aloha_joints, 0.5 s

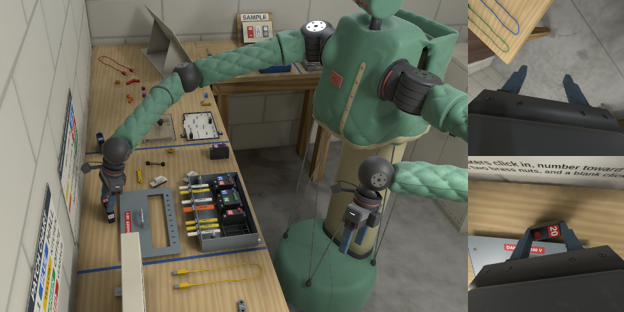R joints 74 26 -77 65 -116 78 45, 1035 -174 62, 26 -3 -97, -11 -99 0, 55. L joints 96 85 -94 128 -105 84 -38, 615 498 232, 27 12 -95, -95 -13 -29, 73. Torso joints 728. Base. Camera 1388 973 1137, -49 -63 -60, -82 58 5
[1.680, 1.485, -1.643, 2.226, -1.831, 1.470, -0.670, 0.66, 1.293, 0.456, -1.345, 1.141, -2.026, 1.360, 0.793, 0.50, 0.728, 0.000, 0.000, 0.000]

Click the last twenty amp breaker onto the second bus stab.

[1.680, 1.486, -1.642, 2.227, -1.832, 1.470, -0.670, 0.66, 1.322, 0.468, -1.338, 1.173, -2.011, 1.395, 0.772, 0.43, 0.728, 0.000, 0.000, 0.000]
